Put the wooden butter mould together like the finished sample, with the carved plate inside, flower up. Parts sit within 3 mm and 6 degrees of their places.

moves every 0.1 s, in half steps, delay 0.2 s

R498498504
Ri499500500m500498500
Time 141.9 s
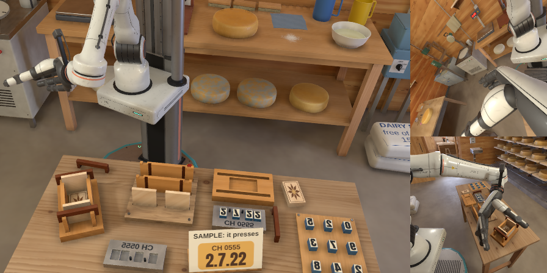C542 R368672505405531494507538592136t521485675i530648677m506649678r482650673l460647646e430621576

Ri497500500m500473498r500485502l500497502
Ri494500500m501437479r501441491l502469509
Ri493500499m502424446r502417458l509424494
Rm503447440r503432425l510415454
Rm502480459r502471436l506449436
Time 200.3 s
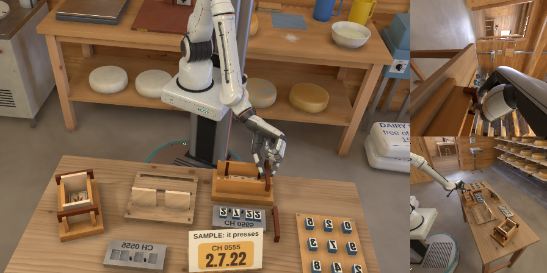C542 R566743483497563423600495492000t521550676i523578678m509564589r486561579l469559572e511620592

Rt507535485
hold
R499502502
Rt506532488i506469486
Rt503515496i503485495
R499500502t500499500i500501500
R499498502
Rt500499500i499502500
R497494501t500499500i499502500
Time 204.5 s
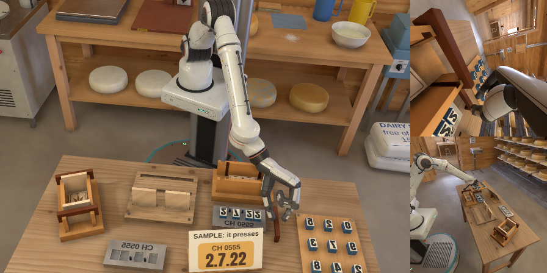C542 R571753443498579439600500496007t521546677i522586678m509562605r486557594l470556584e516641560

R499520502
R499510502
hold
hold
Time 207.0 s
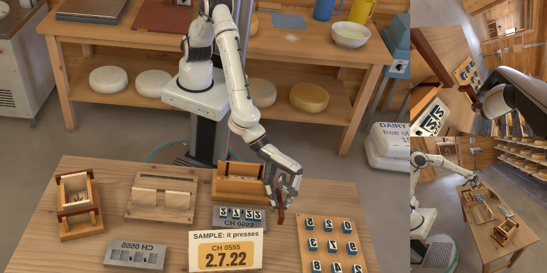C542 R568730445499579438600497495000t521553676i523581678m510564589r486560580l469559572e512631571

R407466584500500485500
R400494590500502485500
R401514588502502486500
R409522585502500486500
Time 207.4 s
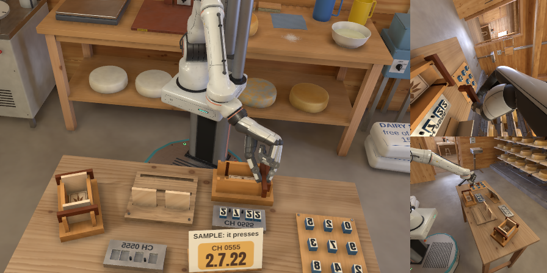C542 R550722462507578437599486495000t521553676i523581678m510565589r486560579l469560572e503621587

R416526577501500487500
R425526568500502489500
R439522554501502492500
R453522543503500493500
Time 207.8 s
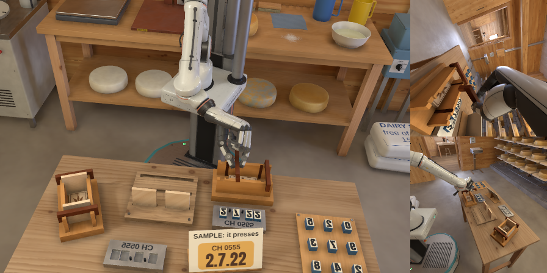C542 R533726478515576437597476495000t521553676i523581678m510565589r486560579l469560572e497618596

R471524527
R485528513
R496520505
R499510502
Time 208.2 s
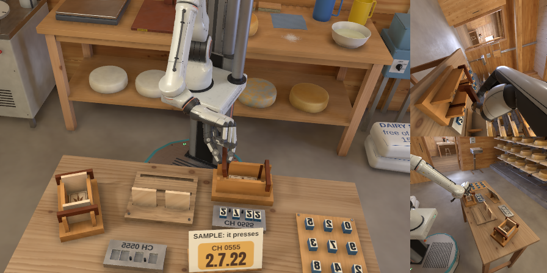C542 R526731484518576437596473495000t521553676i523581678m510565589r486560579l469560572e495618595

R499504502
hold
hold
R499500502
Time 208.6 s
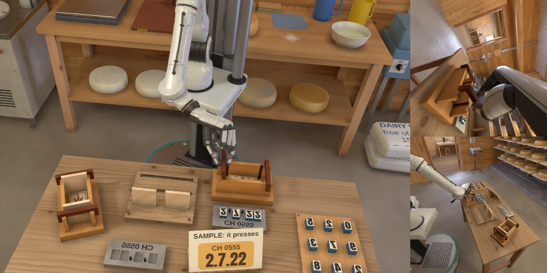C542 R526733484518576438596473494000t521553676i523581678m510565589r486560579l469560572e495618594

hold
hold
Rt506534485r500502500
hold
hold
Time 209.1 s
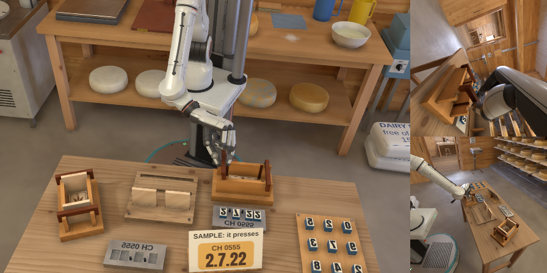C542 R526733484518576438596473494000t521553676i523581678m510565589r486561580l469560572e495619594

R497502501501500494500
R497508501502502490500
R496510498502502490500
R497510501501500492500
